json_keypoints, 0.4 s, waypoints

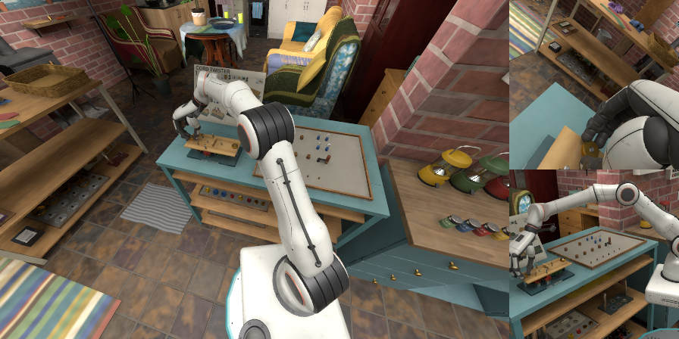R 696 395 91, 1 2 -100, 30 95 3, 19, tips 20 48 176, 34 86 178, 9 90 178, -14 59 80, -31 59 72. Base. Head -6 51. Camera 17 151 645, 62 -6 -78, -10 -100 0
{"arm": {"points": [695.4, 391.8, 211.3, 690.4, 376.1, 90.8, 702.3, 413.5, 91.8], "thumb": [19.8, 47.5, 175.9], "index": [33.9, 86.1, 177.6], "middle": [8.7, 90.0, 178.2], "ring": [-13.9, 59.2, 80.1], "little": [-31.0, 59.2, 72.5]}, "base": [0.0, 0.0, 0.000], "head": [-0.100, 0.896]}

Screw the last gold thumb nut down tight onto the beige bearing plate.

{"arm": {"points": [695.2, 391.7, 211.9, 691.4, 383.7, 91.6, 702.2, 405.1, 92.3], "thumb": [24.7, 73.7, 166.8], "index": [31.4, 74.6, 173.8], "middle": [7.9, 74.6, 172.1], "ring": [-14.9, 61.5, 79.0], "little": [-30.2, 58.8, 72.6]}, "head": [-0.101, 0.895]}
